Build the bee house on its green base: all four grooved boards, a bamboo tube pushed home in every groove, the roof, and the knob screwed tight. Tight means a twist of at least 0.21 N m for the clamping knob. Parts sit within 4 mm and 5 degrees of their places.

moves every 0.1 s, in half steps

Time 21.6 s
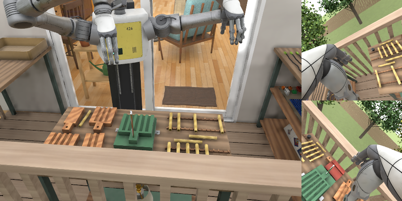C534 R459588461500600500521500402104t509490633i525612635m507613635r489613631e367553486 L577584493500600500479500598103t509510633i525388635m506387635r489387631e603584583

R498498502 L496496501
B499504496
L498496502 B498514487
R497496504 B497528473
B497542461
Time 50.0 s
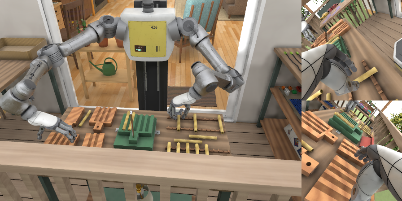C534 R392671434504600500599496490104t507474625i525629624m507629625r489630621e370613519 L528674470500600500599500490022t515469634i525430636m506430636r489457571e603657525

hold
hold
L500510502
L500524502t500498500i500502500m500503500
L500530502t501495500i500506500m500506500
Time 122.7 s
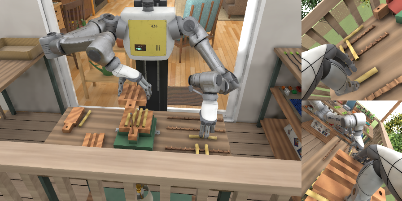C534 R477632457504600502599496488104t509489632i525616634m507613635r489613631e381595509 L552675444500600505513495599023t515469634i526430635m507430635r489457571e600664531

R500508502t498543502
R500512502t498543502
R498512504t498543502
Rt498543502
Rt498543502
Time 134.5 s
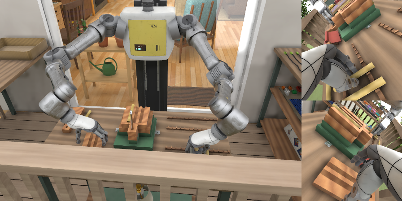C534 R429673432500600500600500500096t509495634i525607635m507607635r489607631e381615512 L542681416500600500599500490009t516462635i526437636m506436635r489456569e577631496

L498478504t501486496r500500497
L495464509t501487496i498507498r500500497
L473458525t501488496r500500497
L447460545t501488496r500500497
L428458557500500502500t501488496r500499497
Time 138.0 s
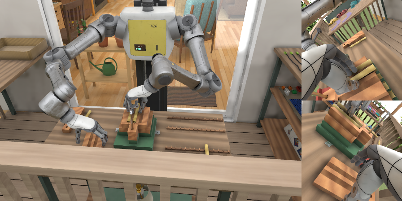C534 R429673432500600500600500500096t509495634i525607635m507607635r489607631e381615512 L477655460494600503599506492019t516467635i526431636m507431635r489455564e566647500

Lr500501506
Lr500501505
L502496502r500501504
hold
hold
hold
Lr500500501
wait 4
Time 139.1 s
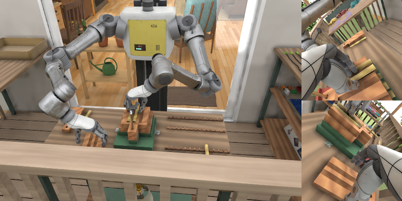C534 R429673432500600500600500500096t509495634i525607635m507607635r489607631e381615512 L477655460494600503599506492019t516467635i526432636m507432635r489456572e566646500

L501496510t501496499i500505499m500503500
L500496516t501494499i500507499m500505500
L498500514497502494500t501494500i500506500
L499502508495504489500i500504500m500505500
L498504504495504491500t500502500i500505500m500505500
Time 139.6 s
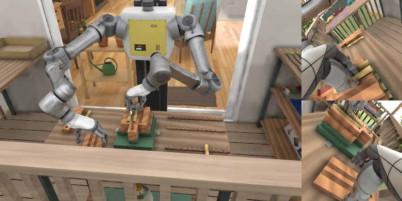C534 R429673432500600500600500500096t509495634i525607635m507607635r489607631e381615512 L477656462499600501599501490008t516462635i526438636m507438635r489456572e566646500

L500504502i500501500m500505500
L500504502500500498500t501496499i499501499m500500499
Lt501489498i499503499m499501499r500500498
Lt502488498r500500497
Lt501490497i499504499r500500497
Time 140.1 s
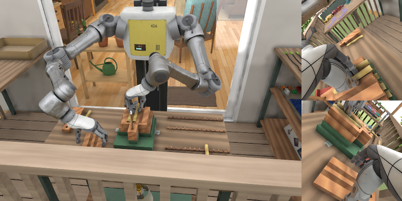C534 R429673432500600500600500500096t509495634i525607635m507607635r489607631e381615512 L477656462500600500599500490007t516462635i526438636m506439635r489456569e565645499

Lt501491498i499505498m500503499r500500497
Lt501492498r500500497
hold
Lr500499498
hold
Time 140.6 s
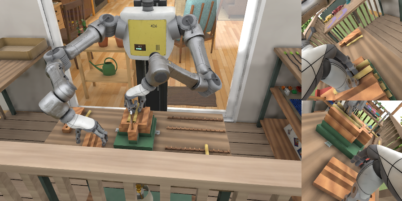C534 R429673432500600500600500500096t509495634i525607635m507607635r489607631e381615512 L477656462500600500599500490007t516463635i526439636m507439635r489456566e565645499

L502500502
L502482502
L502464502
L501458506
L501468512t500496499i500502500m500502499r500500499
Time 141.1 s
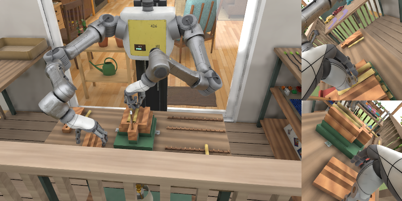C534 R429673432500600500600500500096t509495634i525607635m507607635r489607631e381615512 L477651462500600500599500490000t518455633i525443634m507441634r489455565e565643498

L502490514t499504501i500498501m500499501r500501506
L503508508t500501501i500501501m500502501
L502510504t500500501i500503500m500503501
Lt500498501i500504500
Lt500501500i500501500m500501500
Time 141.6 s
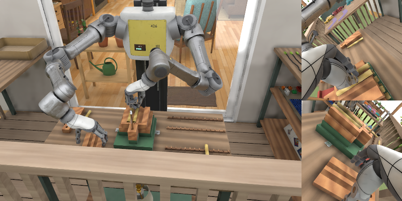C534 R429673432500600500600500500096t509495634i525607635m507607635r489607631e381615512 L477652463500600500599500490000t517456635i526444635m507445635r489456571e566643498

L502494502t500495498i499503499m500502499r500500499
L502484502t501490497i499505498m500505498r500500497
L500480502t501488496i499506498
L500494504t500494498i499504499m500502499r500500497
L500510504t500498499i499502499m500500499r500500497
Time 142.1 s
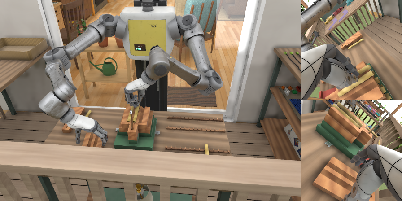C534 R429673432500600500600500500096t509495634i525607635m507607635r489607631e381615512 L477650464500600500599500490000t518455634i526445636m507446635r489456568e565642498

L500512504r500500497
L500504502t500497499m500501500r500499497
L502508504r500499499
L502516504t500497499
L502520502
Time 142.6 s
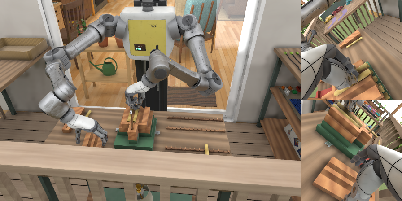C534 R429673432500600500600500500096t509495634i525607635m507607635r489607631e381615512 L477654464500600500599500490000t518455634i525444635m507446634r489455565e566644499

L500518502
L502514502t500494499i499504499m500501500
Lt501490497i499506498m499503499r500500499
L504496500t500494498i499504499m500502499
L502492500t500494498
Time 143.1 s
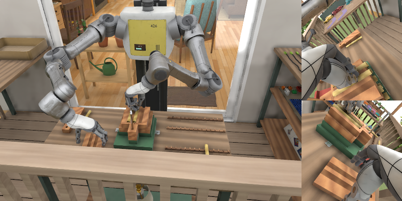C534 R429673432500600500600500500096t509495634i525607635m507607635r489607631e381615512 L477655464500600500599500490000t518454634i526444636m507446635r489455564e566645499

L502490500t500495498m500502499
Lt500493498
Lt501492497i499505498m499503499r500499499
Lt501491497i499506498m499504498r500499498
L502494502t501491497m500503498
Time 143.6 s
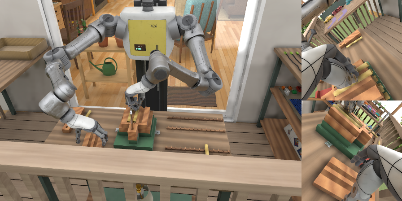C534 R429673432500600500600500500096t509495634i525607635m507607635r489607631e381615512 L477654464500600500599500490000t518454634i526445636m506447634r489454563e566645499

L502484502t500497498i499501499m500498499r500501501
L508476499t500500499i499499499m500497500r500501505
L534482482t499506501i500494500m500492502r500501506
L562494462t498510501i501491500m500490501r500501506
L582502448t498512501i500489500m500488501r500501505
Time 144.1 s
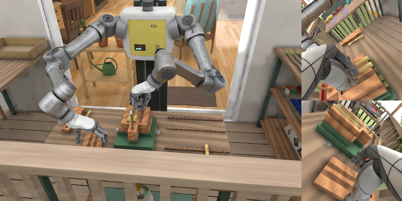C534 R429673432500600500600500500096t509495634i525607635m507607635r489607631e381615512 L485652458500600500599500490007t517461634i526438635m507438635r489456569e570642498

L590508443t498510500i500490500m500490500
L590514443
L590520445
L588524445
L586526445
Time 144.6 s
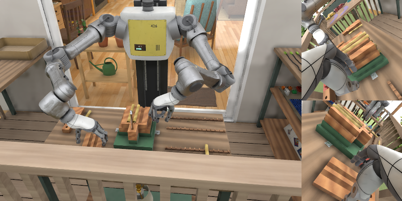C534 R429673432500600500600500500096t509495634i525607635m507607635r489607631e381615512 L508657443500600501599500490023t515469634i526430635m507429635r489456572e581639501

L584528446
L586530445
L586530445
L586528445
L584528448
